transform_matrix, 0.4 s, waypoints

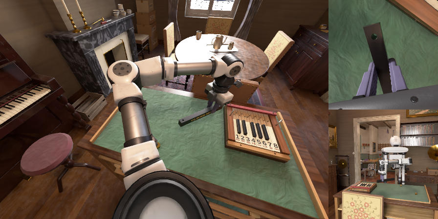R 647 -241 141, 0 1 -100, -90 -44 0, 21. Base. Head -1 47. Camera 249 -1 573, 68 -1 -74, -2 -100 0
matrix: 0.442 -0.897 -0.002 0.647 -0.897 -0.442 0.005 -0.241 -0.006 -0.001 -1.000 0.141; gripper: 0.021
base: 0.000 0.000 0.000
head: -0.018 0.829

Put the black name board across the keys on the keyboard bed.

matrix: 0.065 -0.998 0.001 0.630 -0.998 -0.065 0.000 -0.390 0.000 -0.001 -1.000 0.141; gripper: 0.000
head: -0.015 0.827
